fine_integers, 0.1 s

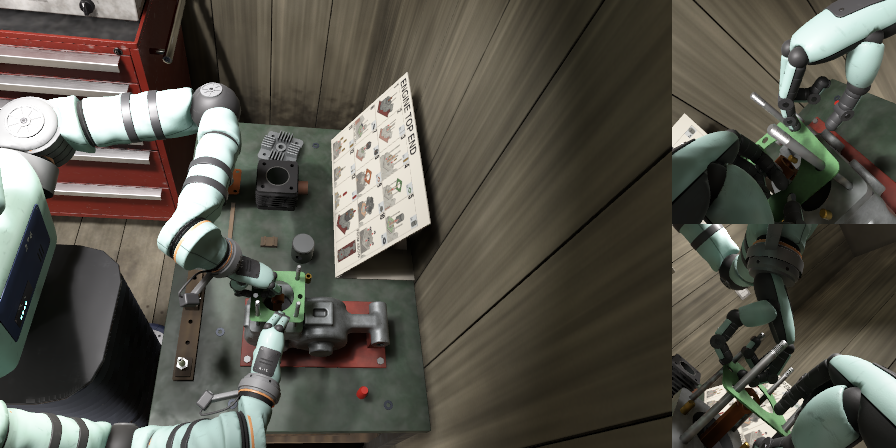R 522 -55 989, 22 67 -71, 22 67 71, 14, tips 13 19 105, 13 57 105, 5 36 62. L 482 3 983, 1 -1 -100, -100 -2 -1, 6, tips 15 -25 91, 15 -51 92, 5 -37 57. Base. Camera 512 -331 1797, 12 51 -85, 99 -2 13
52209,-5509,98912,4337,27656,11448,1447,1292,1940,10463,1293,5661,10529,538,3633,6234,48243,337,98256,22353,-22020,230,636,1460,-2471,9058,1522,-5055,9168,514,-3678,5703,0,0,0

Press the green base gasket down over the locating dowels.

52233,-3946,99152,4352,27643,11436,1324,1292,2040,10463,1293,5561,10529,538,3733,6234,48253,343,98304,22355,-22026,230,0,1523,-2824,8848,1589,-4640,8975,511,-3679,5718,-5,14,3
